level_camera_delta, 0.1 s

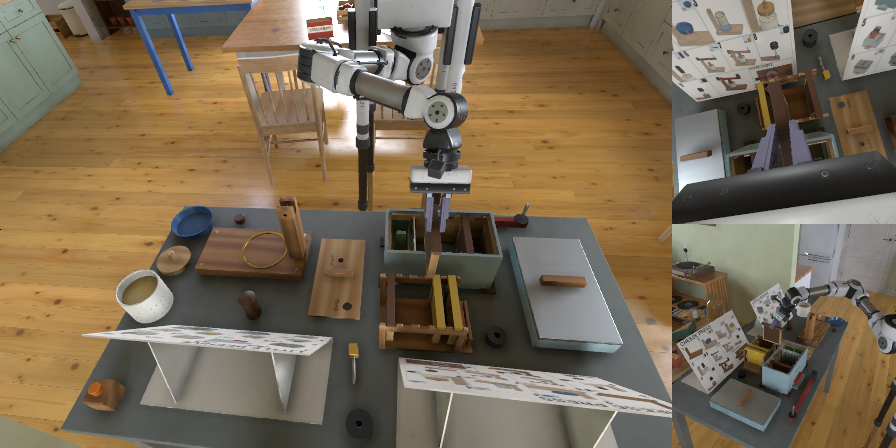R 160 566 500, -6 88 -46, -99 -1 11, 16. Base. Camera 848, -6 74 67, 100 8 0

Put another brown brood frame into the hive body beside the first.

R533502543500500500484 B500500500
